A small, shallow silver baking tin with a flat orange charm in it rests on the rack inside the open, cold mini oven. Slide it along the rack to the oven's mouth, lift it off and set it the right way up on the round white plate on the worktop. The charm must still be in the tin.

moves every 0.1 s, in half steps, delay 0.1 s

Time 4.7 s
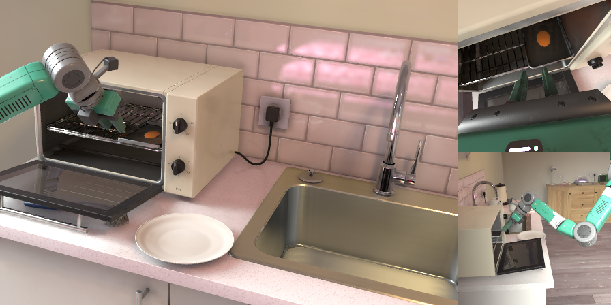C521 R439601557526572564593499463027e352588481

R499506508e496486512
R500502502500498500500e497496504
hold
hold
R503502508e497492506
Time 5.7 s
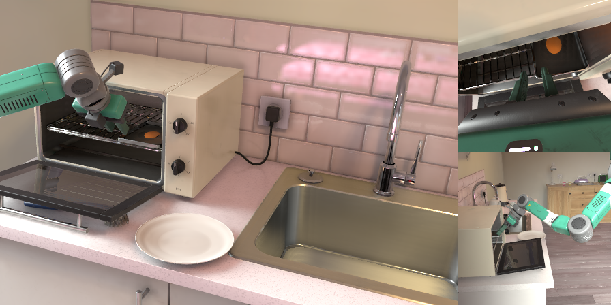C521 R440606566522572566595500468027e352580489

R506516519
R504514513
R503508506
hold
hold
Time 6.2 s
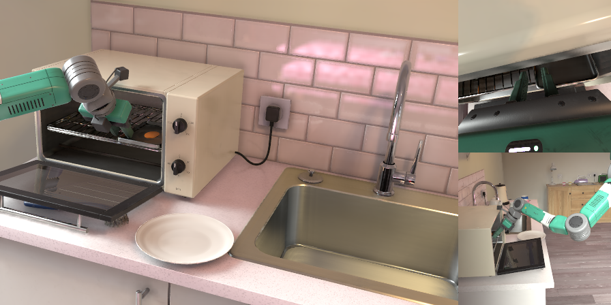C521 R441609570522572566595500468027e354580489

R498500500502500500473
hold
R500500500500500500500
hold
hold
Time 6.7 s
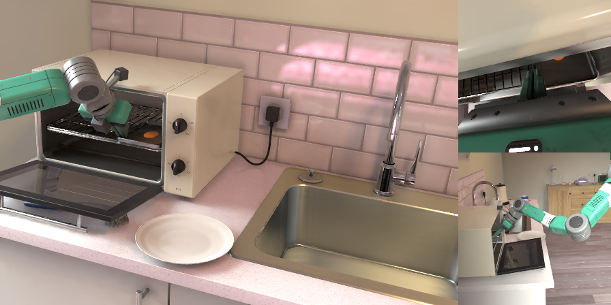C521 R441609570522572566595500468002e354580489

hold
R497500494
R492500487
R483500474
R476500465
R471500460
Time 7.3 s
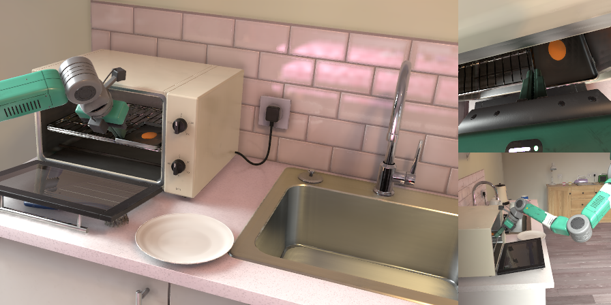C521 R439609567522572566595500468002e352581487

R473496462
R482488471
R490476485
R497474494
R498480498
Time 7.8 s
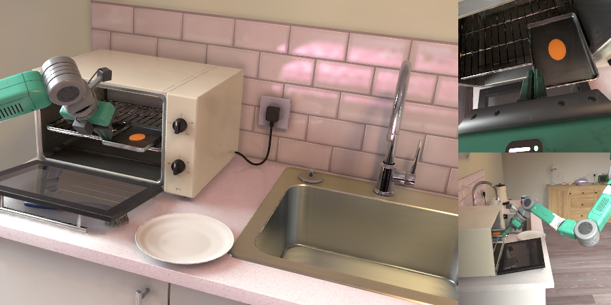C521 R434606559522572566595500468002e345584483

R500490498
R500496500
hold
hold
R497500492
R492500481e487502494
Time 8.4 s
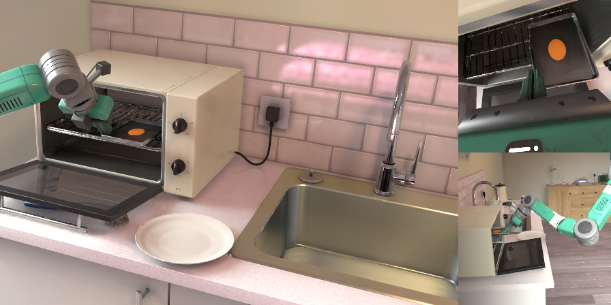C521 R434604558522572566595500468002e345584483

R487500462e468492496
R481498445e461492489
R474500424e457504474
R470502407e447496477
R467502399e434468493
